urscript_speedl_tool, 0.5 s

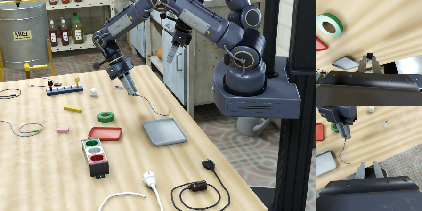R 32 615 1789, -39 92 1, 5 2 100, 24. L -114 709 1692, 44 87 -21, 42 1 91, 16. Base. Camera 787, -1 42 91, 100 2 0

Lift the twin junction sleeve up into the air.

speedl(in_tool([0.039, -0.206, 0.073, 0.02, 0.24, -0.04]), a=5) # right
rq_move(199) # right
speedl(in_tool([-0.092, -0.012, -0.008, -0.27, 0.02, -0.51]), a=5) # left
rq_move(255) # left
set_base([0.000, 0.000, 0.000])
